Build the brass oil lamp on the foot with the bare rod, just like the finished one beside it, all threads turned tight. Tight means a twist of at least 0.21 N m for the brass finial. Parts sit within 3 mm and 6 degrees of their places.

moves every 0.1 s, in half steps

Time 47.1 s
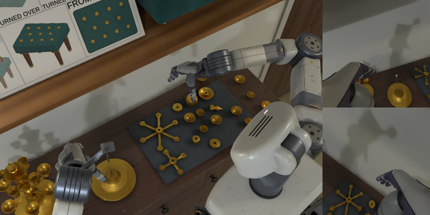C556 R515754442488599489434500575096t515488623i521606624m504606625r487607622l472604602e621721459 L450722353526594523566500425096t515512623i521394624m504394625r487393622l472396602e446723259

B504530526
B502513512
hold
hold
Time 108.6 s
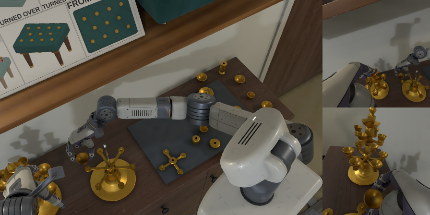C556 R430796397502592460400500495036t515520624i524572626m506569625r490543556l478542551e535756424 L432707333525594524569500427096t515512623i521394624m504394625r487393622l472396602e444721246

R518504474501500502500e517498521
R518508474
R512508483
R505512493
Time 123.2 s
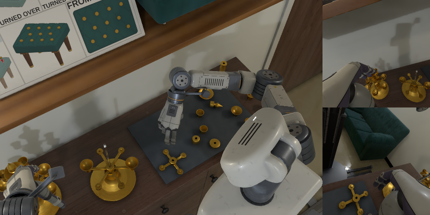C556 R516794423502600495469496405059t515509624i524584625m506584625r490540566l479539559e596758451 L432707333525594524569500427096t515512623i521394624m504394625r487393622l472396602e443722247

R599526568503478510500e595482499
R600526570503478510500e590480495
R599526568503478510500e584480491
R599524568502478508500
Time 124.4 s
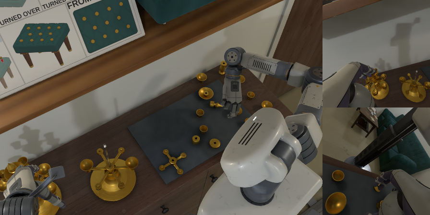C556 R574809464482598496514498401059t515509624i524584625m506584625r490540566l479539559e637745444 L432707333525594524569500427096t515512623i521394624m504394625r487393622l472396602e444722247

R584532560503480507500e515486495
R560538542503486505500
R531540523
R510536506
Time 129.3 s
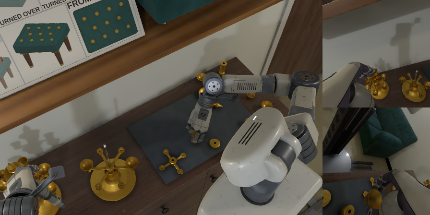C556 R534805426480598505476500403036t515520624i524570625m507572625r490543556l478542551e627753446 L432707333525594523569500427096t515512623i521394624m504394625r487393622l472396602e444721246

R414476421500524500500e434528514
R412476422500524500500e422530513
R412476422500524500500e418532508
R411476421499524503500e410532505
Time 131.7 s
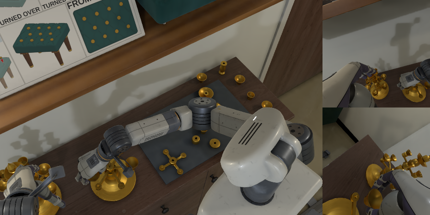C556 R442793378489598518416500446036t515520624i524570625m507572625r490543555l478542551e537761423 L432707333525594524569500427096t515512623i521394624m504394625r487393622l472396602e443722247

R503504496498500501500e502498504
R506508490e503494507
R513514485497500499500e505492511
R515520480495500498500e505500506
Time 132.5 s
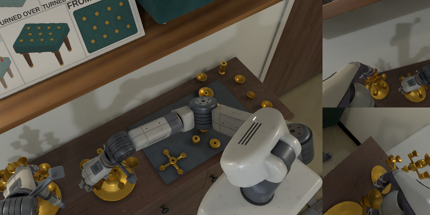C556 R445799374489598515416499446036t515520624i524570625m507572625r490543555l478542551e538762424 L432707333525594524569500427096t515512623i521394624m504394625r487393622l472396602e444722247

R500512500
R500508500
R500504500
R500502500
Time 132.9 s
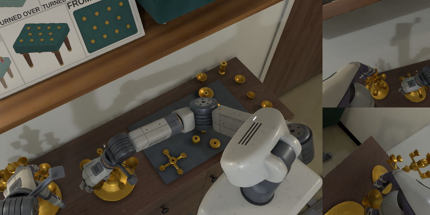C556 R445800374489598515416499446036t515521624i524570625m507572625r490543555l478542551e539763424 L432707333525594524569500427096t515512623i521394624m504394625r487393622l472396602e444721247

hold
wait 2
Rt500505499i500498499m499497499
Rt500499500i500499500m500499500
Rt500498500i500502500m500502500
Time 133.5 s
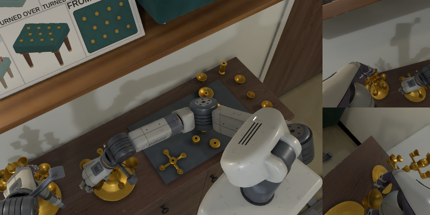C556 R445800374489598515416499446037t515519624i524570625m506572625r490543555l478542551e539763424 L432707333525594524569500427096t515512623i521394624m504394625r487393622l472396602e444722247

Rt500496500i500505500m501505500
Rt500490500i500513500m500511500r500499502l500499501
Ri500512500m500510500r500498506l501497503
Rt500494500r500499504l500499504
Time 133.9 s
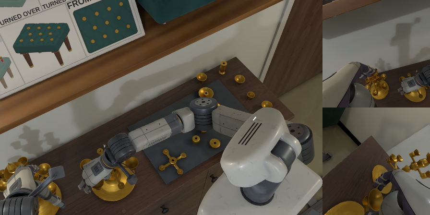C556 R445800374489598515416499446057t515510624i524582625m507583625r490541559l478540553e539763424 L432707333525594524569500427096t515512623i521394624m504394625r487393622l472396602e444722247

Rr500497504l500499503
Rr500499505l500499506
hold
R500492500l501500504
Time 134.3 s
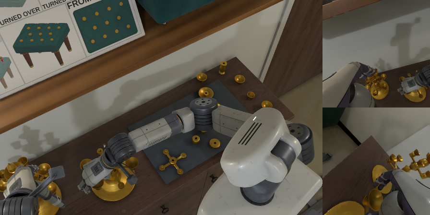C556 R445800374489598515416499446059t515510624i524584625m507584625r490540564l478539559e539763424 L432707333525594524569500427096t515512623i521394624m504394625r487393622l472396602e444722247

R500478500r500500502
R512466501498504501500
R534462502496512502500
R563470503494522505500
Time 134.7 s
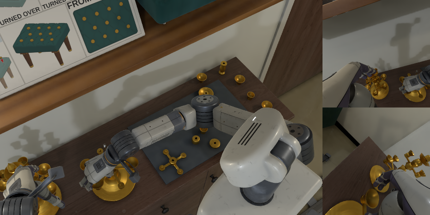C556 R449794374489598514413498450059t515510624i524584625m507584625r490540566l479539560e540762426 L432707333525594524569500427096t515512623i521394624m504394625r487393622l472396602e444722247

R586480503493532508500
R600488505491536509500
R604492508490538507500
R600494514490538507500
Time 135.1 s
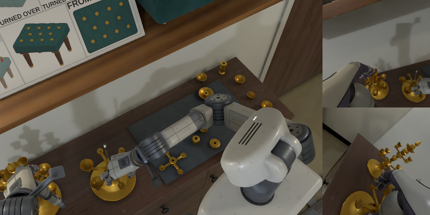C556 R468791375486598511404490472059t515510624i524584625m507584625r490540566l479539560e553769432 L432707333525594524569500427096t515512623i521394624m504394625r487393622l472396602e444722247

R593498522492540506500
R585500535492540506500
R578504547492538506500e577524518
R569508560490538507500e585518521
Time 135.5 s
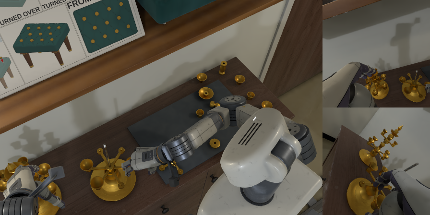C556 R484791382483598509401484499059t515510624i524584625m507584625r490540566l479539560e568775435 L432707333525594524569500427096t515512623i521394624m504394625r487393622l472396602e444722247

R559512574490538507500
R552514581490538507500
R547514589492538506500
R544516592492540506500
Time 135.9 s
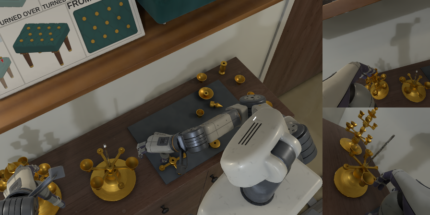C556 R494794399480598507406479526059t515510624i524584625m507584625r490540566l479539560e587778439 L432707333525594524569500427096t515512623i521394624m504394625r487393622l472396602e443722247

R542516593493538508500
R543518595491538509500e592486507
R543516595491538509500
R545516594490538507500
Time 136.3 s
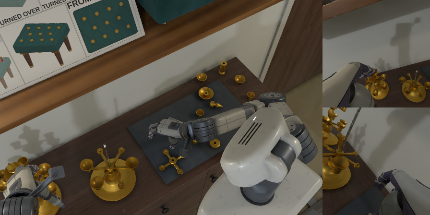C556 R502797417477597506417477550059t515510624i524584625m507584625r490540566l479539560e604776440 L432707333525594524569500427096t515512623i521394624m504394625r487393622l472396602e444721247

R545516594492538506500
R542516593493538508500
R542516593493540508500
R544516592491538509500e556474497
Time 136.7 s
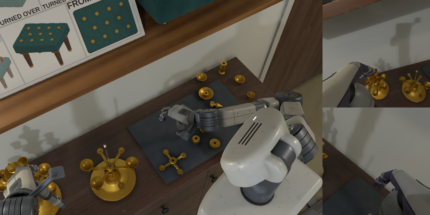C556 R511800435473596507434477572059t515510624i524584625m507584625r490540566l479539560e618773439 L432707333525594524569500427096t515512623i521394624m504394625r487393622l472396602e444721247

R545516594491538509500
R545516594490538507500
R543516595492540506500
R542516593493538508500
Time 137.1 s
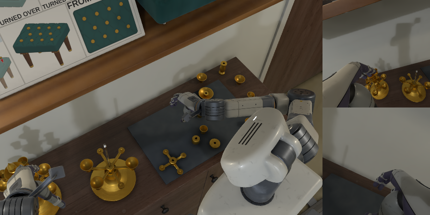C556 R519803454470595508456479587059t515510624i524584625m507584625r490540566l479539560e627768439 L432707333525594524569500427096t515512623i521394624m504394625r487393622l472396602e444721247

R542516593493538508500
R544516592491538509500e522482500
R544516592491540509500
R544516592491538509500
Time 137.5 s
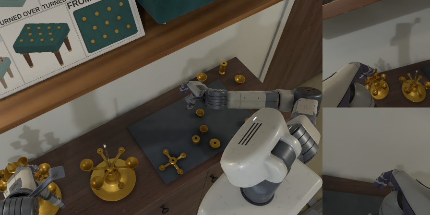C556 R528806472467594510482483597059t515510624i524584625m507584625r490540566l479539560e632765438 L432707333525594524569500427096t515512623i521394624m504394625r487393622l472396602e443722247

R543516595492538506500
R542514593492538506500
R542514593492538506500
R542514593491538509500e491500504
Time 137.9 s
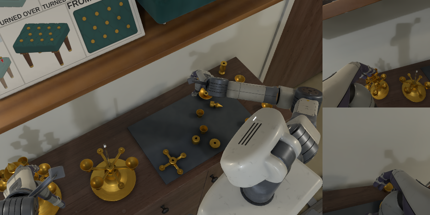C556 R536809491465593513507489599059t515510624i524584625m507584625r490540566l479539560e632765438 L432707333525594524569500427096t515512623i521394624m504394625r487393622l472396602e443722247

R542516593491538509500e487502506
R544516592493540508500e481506507
R543518590492538506500e474510506
R540518588492536506500e470510508
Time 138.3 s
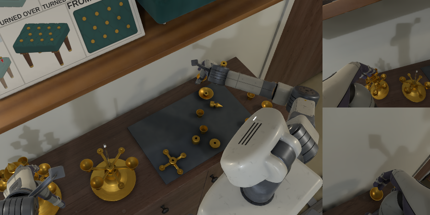C556 R545812509464592517533496594059t515510624i524584625m507584625r490540566l479539560e629766439 L432707333525594524569500427096t515512623i521394624m504394625r487393622l472396602e443722247

R534524577492532506500
R525532552495524504500
R513538527
R504532509
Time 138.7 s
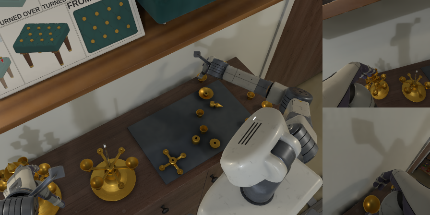C556 R549819519464591518546500589059t515510624i524584625m507584625r490540566l479539560e624768440 L432707333525594524569500427096t515512623i521394624m504394625r487393622l472396602e444722247

R500518500
hold
hold
hold
R501510502
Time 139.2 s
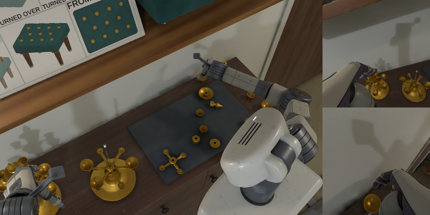C556 R549820518464591519545500589059t515510624i524584625m507584625r490540566l479539560e623769439 L432707333525594524569500427096t515512623i521394624m504394625r487393622l472396602e444722247

R501522502
R501530502
R500530500
R500528500
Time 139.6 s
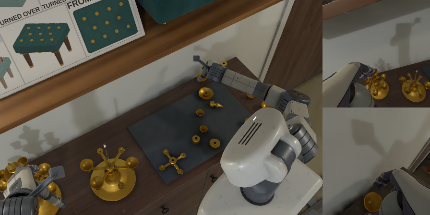C556 R549825519464591519545500589059t515510624i524584625m507584625r490540566l479539560e622771439 L432707333525594524569500427096t515512623i521394624m504394625r487393622l472396602e444722247

R500524500
R500516500
R500512500
hold
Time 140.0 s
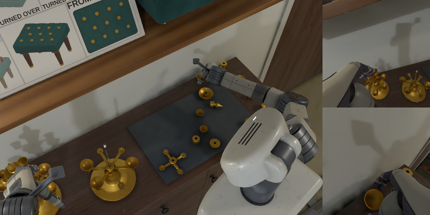C556 R549829519464591519545500589059t515510624i524584625m507584625r490540566l479539560e621773438 L432707333525594524569500427096t515512623i521394624m504394625r487393622l472396602e444722247

hold
hold
Rt500505500i500495500m500495500
hold
Rt500505500i500495500m500495500
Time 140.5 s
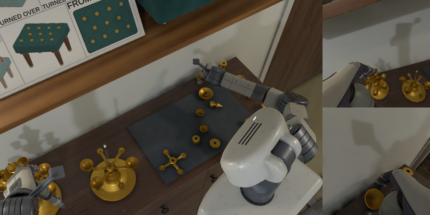C556 R549829519464591519545500589053t515513624i524580625m506580625r490540566l479539560e621773438 L432707333525594524569500427096t515512623i521394624m504394625r487393622l472396602e444722247

Rt500504500i500495500m500495500
Rt500504500i500495500m500495500
Rt500504500i500495500m500496500
Rt500504500i500495500m500495500
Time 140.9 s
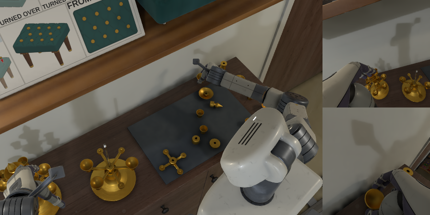C556 R549829519464591519545500589042t515517624i524575625m506575625r490540566l479539560e621773438 L432707333525594524569500427096t515512623i521394624m504394625r487393622l472396602e444722247

Rt500504500i500495500m500496500
Rt500499500i500501500m500495500
Rt500503500i500499500m500499500
Rt500508499i499497499m500499499r500501498l500500499
Rt501512498i499495499m500498499r500500497l500500497
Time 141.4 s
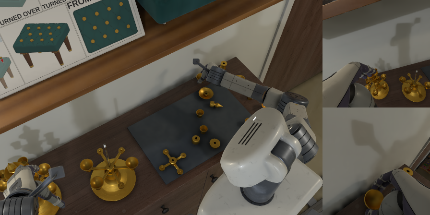C556 R549829519464591519545500589039t515518625i524573625m506572625r490540566l479539559e621773438 L432707333525594524569500427096t515512623i521394624m504394625r487393622l472396602e444722247

R500494500t500508498i500497499l501500497
R500482500t501508499i500495500m500495499r500500497
R497466495i500494499r500500497l501501498
R489452487500498500500l500500498
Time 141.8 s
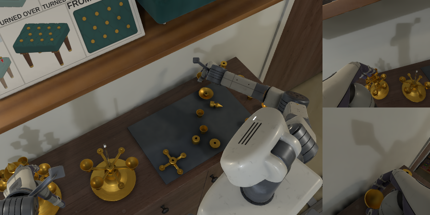C556 R549826518464591518545500589037t515520624i524572625m507572625r490540562l479540556e622772438 L432707333525594524569500427096t515512623i521394624m504394625r487393622l472396602e444722247

R474448468500492500500t501510499r500500497l500500498e512482507
R455456444500486500500t501512498l500500498e509488505
R438470421500480500500i499495499r500501497l500501498e504498498
R428478410500478500500t501512498m500495499l500501498e496508495
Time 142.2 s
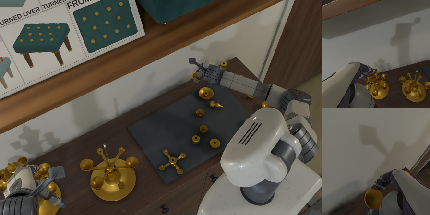C556 R541818509463591516538500592037t515520624i524572625m507571625r490540559l479540553e623770439 L432707333525594524569500427096t515512623i521394624m504394625r487393622l472396602e444721247

R426480409498476501500i499494499l500501498e488512497
R426478409498478501500r499501498e481514498
R428478410500478500500e477516498
R427478408500478500500e471516499
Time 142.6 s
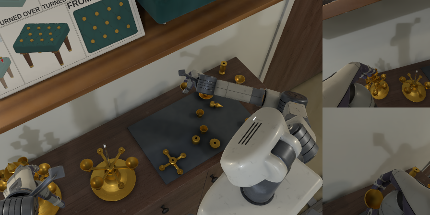C556 R527813491461591510524500597037t515520624i524572625m507571625r490541556l478541552e620773438 L432707333525594524569500427096t515512623i521394624m504394625r487393622l472396602e444721247

R427480408500476500500r500502499l500501499e466518498
R426478411500476500500e460518499
R426478409500476500500e455520499
R426478409498478501500e448520498
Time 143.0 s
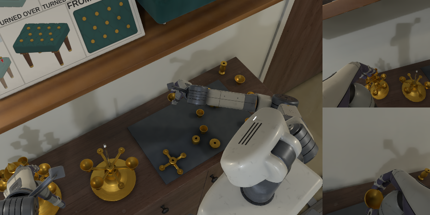C556 R512809473460591504509499600037t515520624i524572625m507571625r490543556l478542551e612776438 L432707333525594524569500427096t515512623i521394624m504394625r487393622l472396602e444721247

R427478408498478501500e445518495
R428478410500476500500e440516495
R428478410500476500500e437516494
R426478411500476500500e432516492
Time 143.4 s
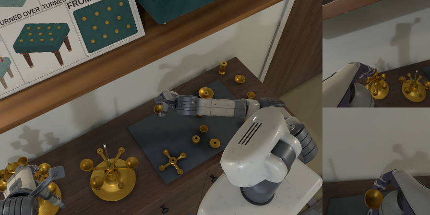C556 R498805455460591497493500600037t515520624i524572625m507571625r490543556l478542551e601780437 L432707333525594523569500427096t515512623i521394624m504394625r487393622l472396602e444721247

R426478411498478501500e429512490
R426478411500478500500e425510487
R427478408500478500500e422508486
R427478408500476500500e421506482
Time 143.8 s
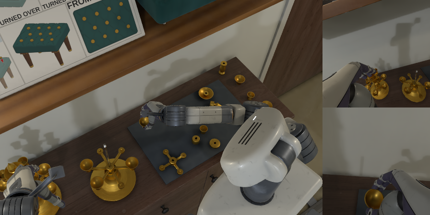C556 R484801437460591491478500598037t515520624i524572625m507571625r490543556l478542551e586782435 L432707333525594523569500427096t515512623i521394624m504394625r487393622l472396602e444721247

R428478410500478500500e422502480
R431478416500478500500e423498479
R442482430500482500500e436498482
R458486449498486501500e456498486
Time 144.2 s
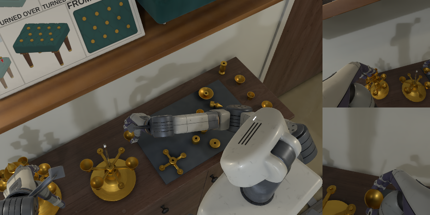C556 R471797420462592486464500593037t515520624i524572625m507571625r490543556l478542551e572782431 L432707333525594524569500427096t515512623i521394624m504394625r487393622l472396602e444722247

R477492471
hold
R499500498
hold
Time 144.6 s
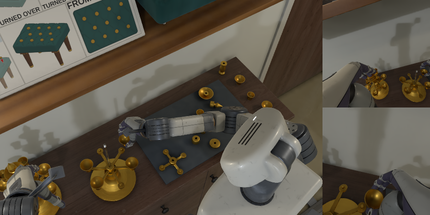C556 R468796417462591484461500592037t515520624i524572625m507571625r490543556l478542551e568782430 L432707333525594524569500427096t515512623i521394624m504394625r487393622l472396602e444721247

R500500500
hold
R497500495502500499500
R492500488504500498500
R483502479505500496500t502512498m499495498
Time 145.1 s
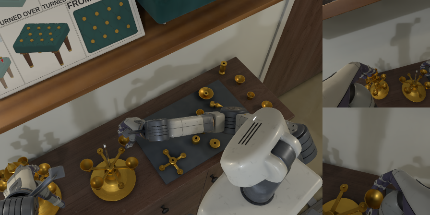C556 R467796416463592485461500592037t515520624i524572625m507571625r490543556l478542551e567782429 L432707333525594524569500427096t515512623i521394624m504394625r487393622l472396602e444721247

R479504475504500494500
R480506476
R488510484503500496500
R497512493
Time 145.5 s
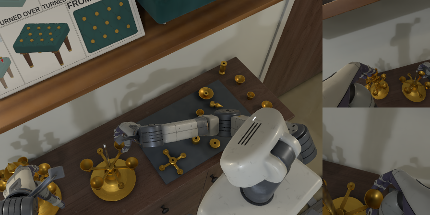C556 R463798411466593487461499592036t516520624i524572625m506571625r490543556l478542551e562782426 L432707333525594524569500427096t515512623i521394624m504394625r487393622l472396602e444721247

R499512498
R500510500
R500508500
hold
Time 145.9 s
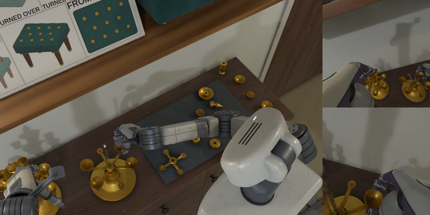C556 R463800411466593487461499592036t516520624i524572625m506571625r490543556l478542551e562783425 L432707333525594524569500427096t515512623i521394624m504394625r487393622l472396602e444721247

R500502500
hold
hold
Rt500506499i500497499m500498499
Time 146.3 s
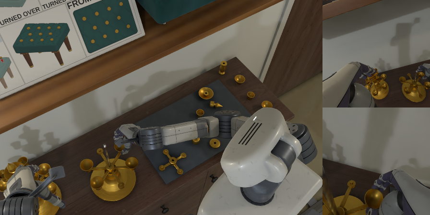C556 R463800411466593487461499592036t516520624i524572625m505571625r490543556l478542551e562783425 L432707333525594524569500427096t515512623i521394624m504394625r487393622l472396602e444721247

Rt500499500i500499500m500500501
Rt500498500i500502500m500502500
Rt500496500i500504500m500504500
Rt500490500i500511500m500512500r500499502l500499501
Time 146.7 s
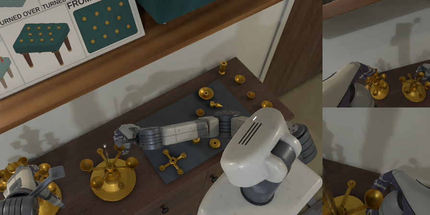C556 R463800411466593487461499592041t516518624i524574625m505573625r490543556l478542551e562783425 L432707333525594524569500427096t515512623i521394624m504394625r487393622l472396602e444721247

Rr500496503l501497503
Rt500494500m501508500r500499505l500499504
Rr500499504l501498504
Rr500502505l501499506
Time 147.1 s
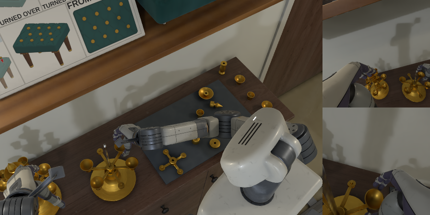C556 R463800411466593487461499592059t515509624i524583625m506584625r490541560l478540555e562783425 L432707333525594524569500427096t515512623i521394624m504394625r487393622l472396602e444721247

Rr500499505
R497494499r500499504l500500503
R492484497
R493474499500502500500r500500501
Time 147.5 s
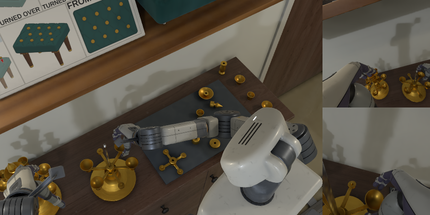C556 R463799411466593487461499592059t515509624i524584625m506584625r490540565l478539559e561782425 L432707333525594524569500427096t515512623i521394624m504394625r487393622l472396602e444721247

R501466506500504500500e486484509
R525474524499510498500e509488518
R556490548499516498500e541498525
R582510565498522496500e568510527
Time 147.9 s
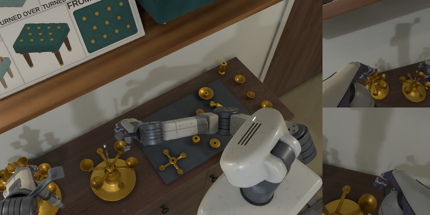C556 R467794415466593489467499594059t516509624i524584625m506584625r490540566l478539559e563781428 L432707333525594524569500427096t515512623i521394624m504394625r487393622l472396602e444721247

R590514572499524498500e579510527
R592514571498524496500e581508526
R590514572500524496500e582504523
R589516571500524496500e583502520
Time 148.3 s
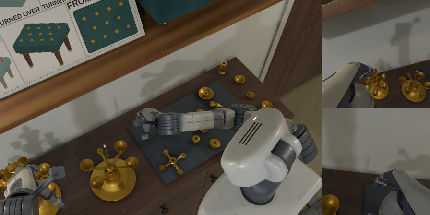C556 R485797429466594494482501598059t516509624i524584625m506584625r490540566l478539559e579782433 L432707333525594524569500427096t515512623i521394624m504394625r487393622l472396602e444721247

R590514572501524497500e584496518
R592514571498524496500e585494515
R592514571498524496500e584490513
R590514572498524496500e583486511
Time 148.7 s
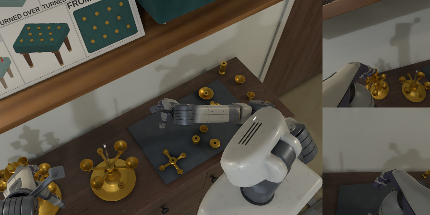C556 R503800444468595498499501600059t516509624i524584625m506584625r490540566l478539559e596781436 L432707333525594524569500427096t515512623i521394624m504394625r487393622l472396602e444721247

R589514571500524496500e581482508
R589514571500524496500e580480506
R589514571499524498500e580476504
R590514572499524498500e579472502
